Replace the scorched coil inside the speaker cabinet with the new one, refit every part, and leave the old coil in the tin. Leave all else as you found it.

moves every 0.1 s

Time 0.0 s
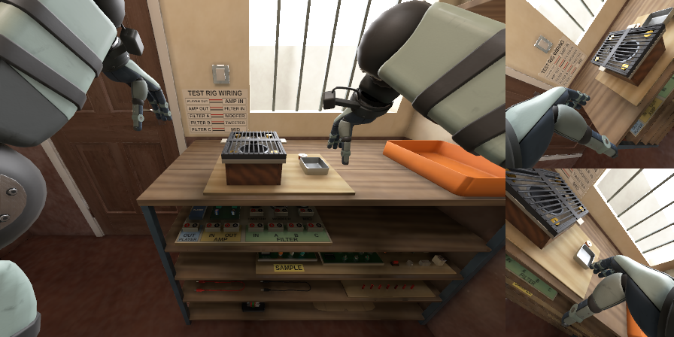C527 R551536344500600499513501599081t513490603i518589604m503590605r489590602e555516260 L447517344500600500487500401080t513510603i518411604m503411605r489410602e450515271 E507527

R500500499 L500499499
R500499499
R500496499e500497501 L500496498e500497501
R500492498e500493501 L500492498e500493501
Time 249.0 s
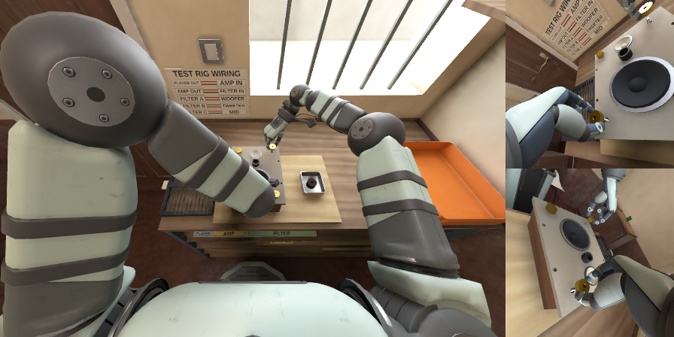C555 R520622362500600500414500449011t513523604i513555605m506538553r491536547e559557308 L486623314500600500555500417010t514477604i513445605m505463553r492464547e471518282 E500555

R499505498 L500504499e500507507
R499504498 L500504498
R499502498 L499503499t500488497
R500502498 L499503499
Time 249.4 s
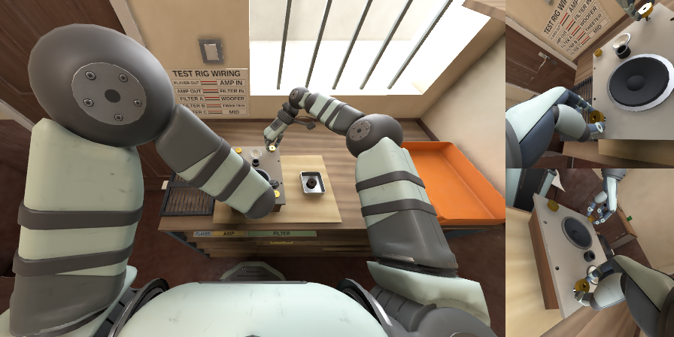C555 R519624362500600500414500449011t513523604i513555605m506538553r491536547e559559309 L486624314500600500555500417010t513477604i513445605m505463553r492464547e471520284 E500555

R500502498 L499503499
R499503498 L499503499
R499503498 L499502499
R499502498 L500502499
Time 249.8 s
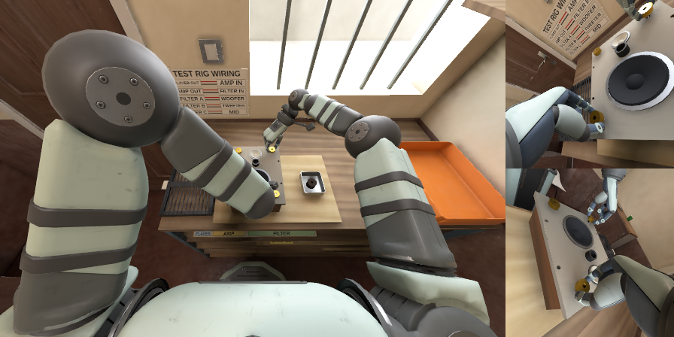C555 R519625362500600500414500449011t512523604i513555605m506538553r491536547e559559309 L486626314500600500555500417010t513477604i513445605m505463553r492464547e471521284 E500555

R500501499500513500500 L499502499500513501500
R500501499500533500500 L499501499500533501500
R500499499500545501500 L499500499500545500500
R500498499500547501500 L498500499500547499500
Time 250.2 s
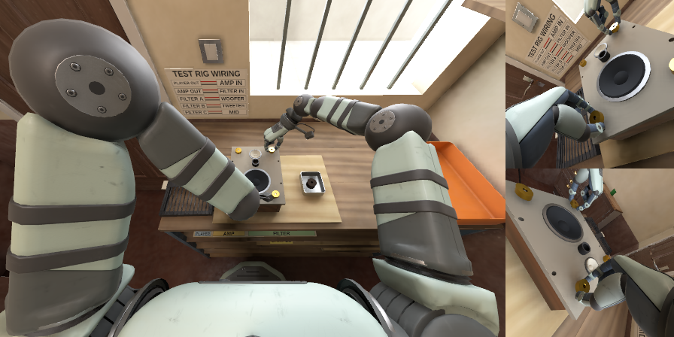C555 R519626362500600500401500486010t511523604i513555605m506538553r491536547e566550306 L486626314499600500518500402011t513477604i513446605m505463553r492464547e464519286 E500555

R500498500500544500500e522476486 L498500499500544500500
R501498500500540500500 L498500499500539500500
R501498499500538500500 L498501499500537500500
R501498499500537500500 L498501499500537500500
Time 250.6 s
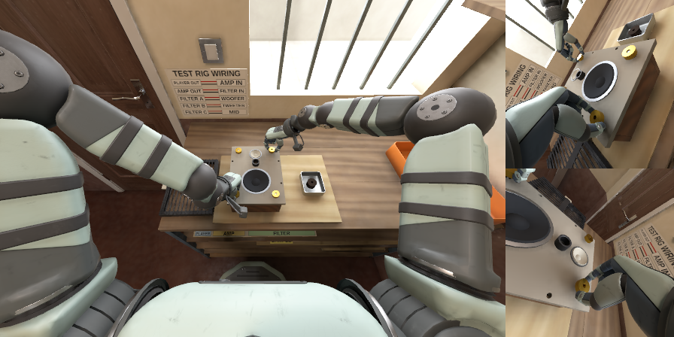C555 R520626362500600500411500545010t512524604i513555606m506538553r491536547e573540300 L487626314500600500460500408010t514477604i513446605m505463553r492464547e436522291 E500555

R501498499500537500500 L498501499500538500500
R501498499500537500500 L498501499499538500500
R500499499500542500500 L498501499499542501500
R500499498500547500500 L499501499500548500500
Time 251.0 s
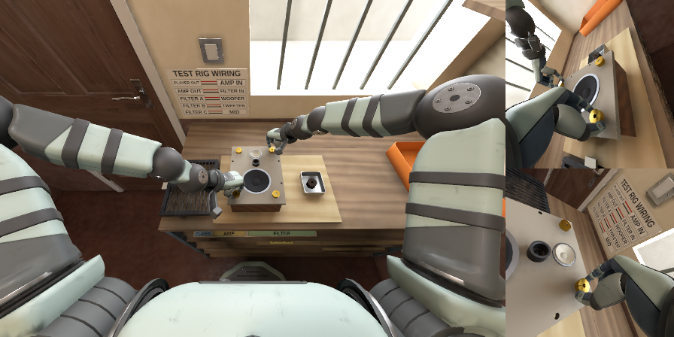C555 R520626362500600500450500586010t512524604i513555606m506538553r491536547e570535298 L487626314500600500417500445010t515476604i513445605m505463553r492464547e413533290 E500555

R501498498500550500500 L499501499499551500500t497489497
R500499498500551500500 L499501499499552500500
R500499499500551500500 L499501498499551500500
R501499499500490500500 L500499499500489500500
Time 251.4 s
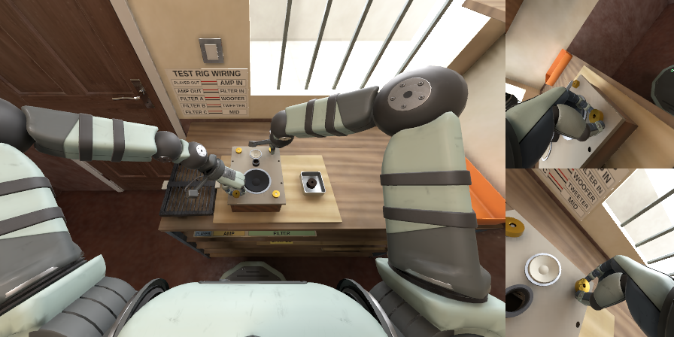C555 R520626362500600500521500598010t512524604i513555606m506538553r491536547e552534300 L487626314500600501401500516009t514475604i513444605m505463553r492464547e414536292 E500555

hold
R503497497
Lt500491497i502515495
Rt498512497i503484495
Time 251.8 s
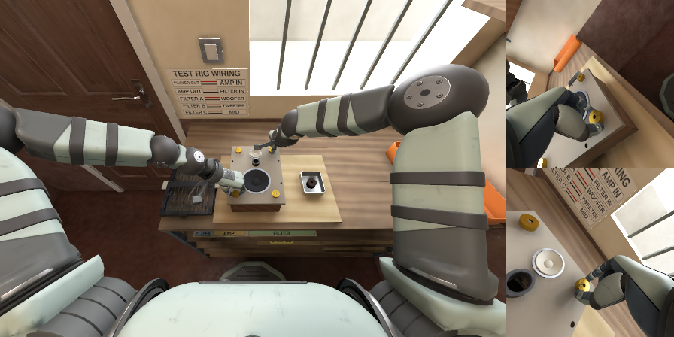C555 R520626362500600500493500600010t514524604i512555606m506538553r491536547e560533299 L487626314500600501401500488010t512476604i513444605m505463553r492464547e410536290 E500555

hold
R501499499500502500500 L500499499500503500500
R501499499500512500500 L500499499500513501500
R500499498500525500500 L500499499500525501500
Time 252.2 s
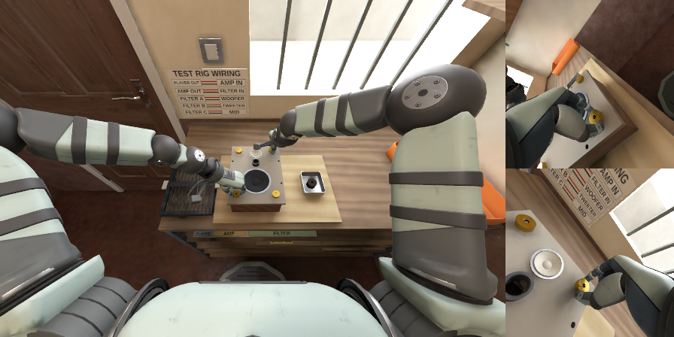C555 R520626362500600500501500600010t513523605i514555606m506538553r491536547e558533299 L487626314500600501400500496010t513476604i513445605m505463553r492464547e411536291 E500555

R500500498500538500500 L500499499500538500500
R501500498500546500500 L500499499499547500500
R501499498500550500500 L501499499499551500500
R501499497500546500500t502513496 L501498499500547500500
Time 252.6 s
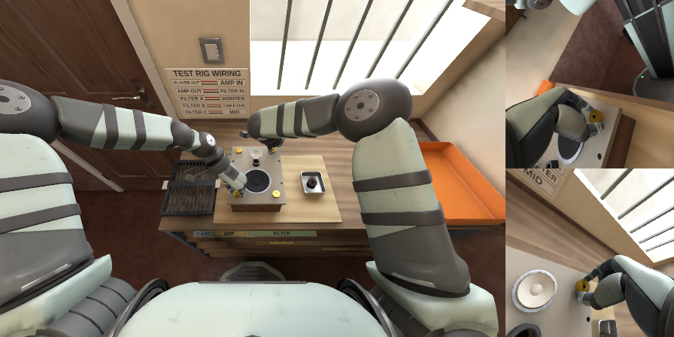C555 R521626362500600500560500580010t511523605i514554606m506538553r491536547e541539301 L488626314500600501417500555010t513476604i513444605m505463553r492464547e424535296 E500555

R501499497500528500500 L501498499500529500500
R501499497500510500500
L501498499500502501500
hold
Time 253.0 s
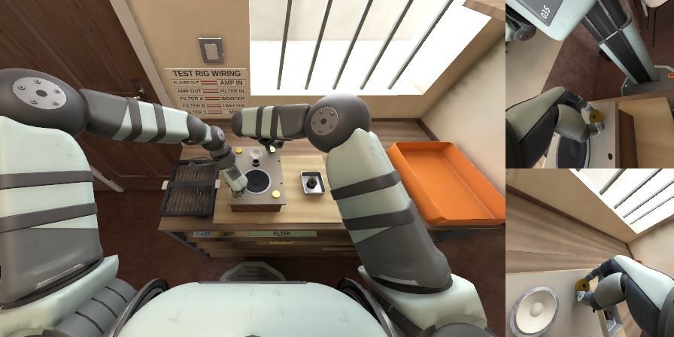C555 R520626361500600500578500562010t512523604i514555606m506538553r491536547e533543301 L488626314500600501434500575010t513476604i513444605m505463553r492464547e431533298 E500555

hold
R500500498500497500500t502509498i501490497 L501498498500498500500t499493498i501510497
R499500499500493500500t500503499i500497499 L500498498500494500500t500498500i501503500e491504500
R499500499500478500500t500499500i500501500 L500498498500479500500t501500500i500499500
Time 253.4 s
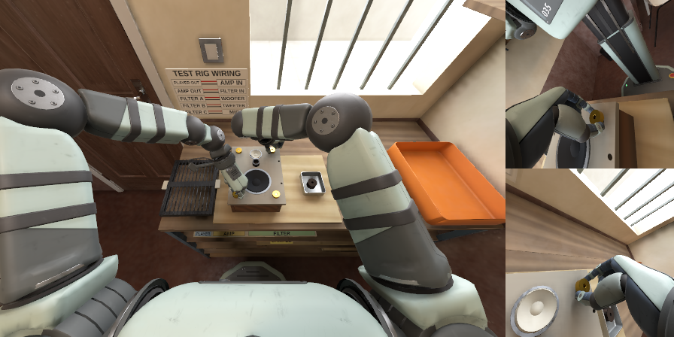C555 R520626361500600500576500565011t512523604i514556606m506538553r491536547e534543301 L488626314500600501431500572011t513477604i512444605m505463553r492464547e429534297 E500555

R500500499500461500500 L500499499500462500500t500501500
R500499498500452500500t500499500e548480498 L500499499500453500500i500499500
R501499498500450500500t499499500i501500500 L500500498500450501500
R501499499501449501500t499497500i500502500 L501500498501449501500
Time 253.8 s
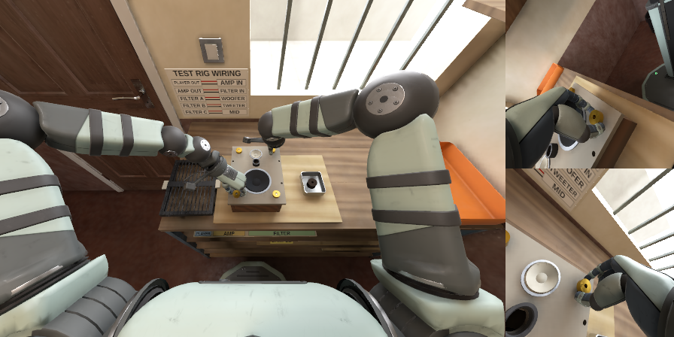C555 R520626362501600500522500598014t512522604i514558606m506538553r491536547e552534300 L488626314500600500401500517013t513478604i513442605m505463553r492464547e414536292 E500555

R502499499501449501500t500498500 L501500499501449500500
R502498499501449500500 L500499500501449500500
R502499499500450500500m500499504r500499504 L500499500501450500500e515488501
R502499500500455500500m500500505 L501499500501455500500i500501499
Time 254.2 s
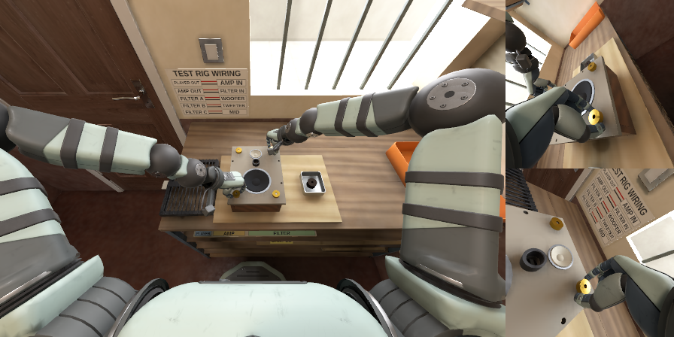C555 R520626362500600500450500587016t512520604i514559606m506538554r491535548e570534298 L487626314499600501416500446013t513478604i513441606m505463553r492464547e414532290 E500555

R501500500501459500500i499500499m500500505r501499505 L501499500501460499500
R500500499501461500500m499500505r501499504 L501499500501462499500
R501500499500463500500m499499504r500499504 L501499500500463499500
R501499499500464500500m500500502 L501498499500463499500
